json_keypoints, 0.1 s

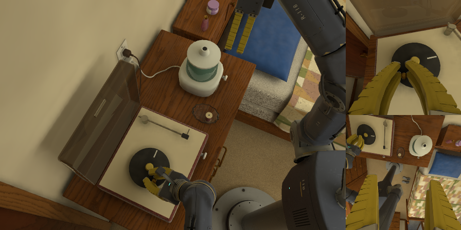R 348 -396 1657, 0 0 -100, -39 -92 0, 110. L 611 -102 1233, 65 -39 -66, -52 -86 0, 11. Camera 540 117 2284, -1 -40 -92, -100 2 0
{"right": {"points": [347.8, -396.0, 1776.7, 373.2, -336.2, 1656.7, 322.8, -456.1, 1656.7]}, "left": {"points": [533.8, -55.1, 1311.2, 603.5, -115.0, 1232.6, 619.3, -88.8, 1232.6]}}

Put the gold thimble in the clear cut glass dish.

{"right": {"points": [347.9, -396.2, 1776.6, 373.4, -336.3, 1656.6, 322.9, -456.3, 1656.6]}, "left": {"points": [533.4, -56.1, 1317.8, 605.7, -111.5, 1239.1, 616.1, -94.4, 1239.0]}}
